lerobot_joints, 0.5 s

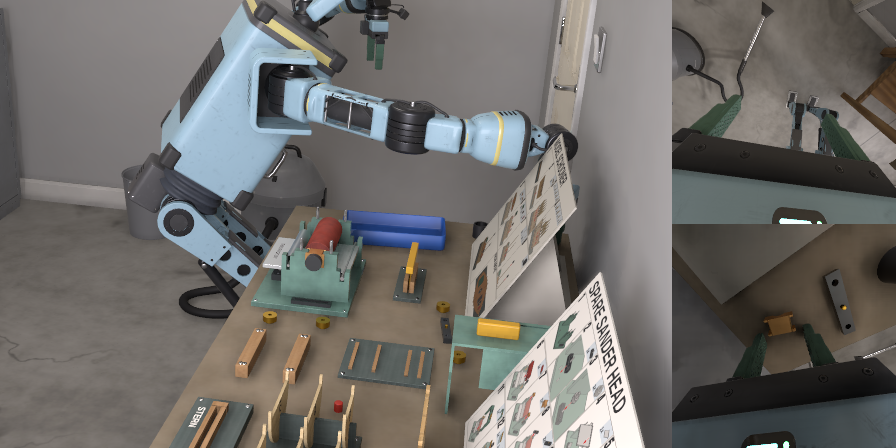R joints 120 54 -91 49 90 -87 122, 600 -562 14, 0 -1 -100, -80 60 0, 50. L joints 141 63 -78 125 -66 108 -113, 386 281 211, 0 0 -100, 0 -100 0, 110. Torso joints 318. Base. Camera -163 -2236 752, 17 91 -38, 99 -16 4
{"right_j1.pos": 120.5, "right_j2.pos": 54.1, "right_j3.pos": -91.4, "right_j4.pos": 49.4, "right_j5.pos": 90.5, "right_j6.pos": -86.7, "right_j7.pos": 122.5, "right_grip.pos": 46, "left_j1.pos": 141.3, "left_j2.pos": 62.9, "left_j3.pos": -77.8, "left_j4.pos": 124.7, "left_j5.pos": -66.0, "left_j6.pos": 107.8, "left_j7.pos": -113.4, "left_grip.pos": 100, "t1.pos": 317.8, "forward.pos": 0.0, "left.pos": 0.0, "turn_left.pos": 0.0}

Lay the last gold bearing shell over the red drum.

{"right_j1.pos": 120.4, "right_j2.pos": 54.1, "right_j3.pos": -91.4, "right_j4.pos": 49.4, "right_j5.pos": 90.5, "right_j6.pos": -86.7, "right_j7.pos": 122.5, "right_grip.pos": 40, "left_j1.pos": 141.3, "left_j2.pos": 62.9, "left_j3.pos": -77.8, "left_j4.pos": 124.7, "left_j5.pos": -66.0, "left_j6.pos": 107.8, "left_j7.pos": -113.4, "left_grip.pos": 100, "t1.pos": 317.8, "forward.pos": -0.3, "left.pos": -0.1, "turn_left.pos": 0.0}
